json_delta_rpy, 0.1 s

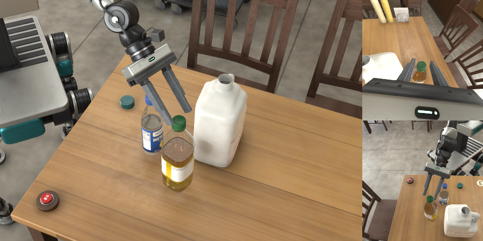R 725 388 298, 67 26 -69, 37 -93 1, 51. Camera 1453 68 1205, -59 27 -76, 39 92 2

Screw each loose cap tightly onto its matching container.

{"arm": {"position": {"x": -0.2, "y": -0.1, "z": -1.6}, "rotation": {"roll": -0.2, "pitch": 0.4, "yaw": 1.9}}}
